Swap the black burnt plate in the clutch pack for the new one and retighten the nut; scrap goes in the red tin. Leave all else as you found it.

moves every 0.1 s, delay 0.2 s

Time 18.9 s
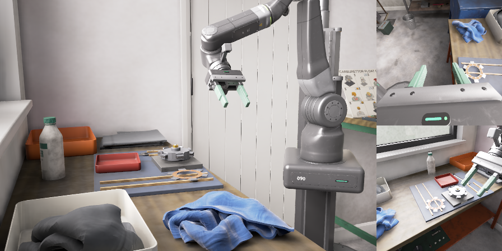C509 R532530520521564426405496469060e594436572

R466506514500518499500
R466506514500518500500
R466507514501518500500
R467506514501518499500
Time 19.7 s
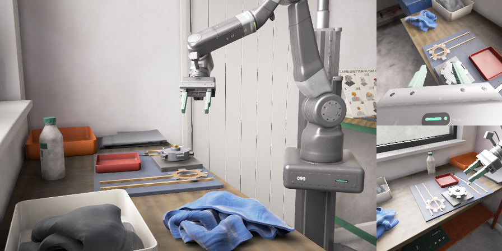C509 R501536532484565425402500521060e584438575

R482503509500506500500
R490501505500503500500
R496501502
hold
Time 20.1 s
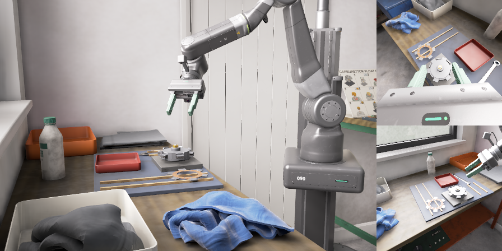C509 R492537536476565428406501533060e580440575

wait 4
R502499499
hold
hold
R501500499501500500462
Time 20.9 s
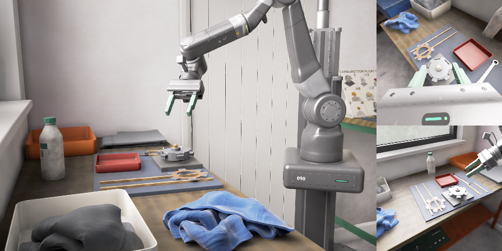C509 R492537536475565428406500533060e580440575

R501504497504499499500
R500509495509499498500
R499512493513499496500
R499513492516498495500
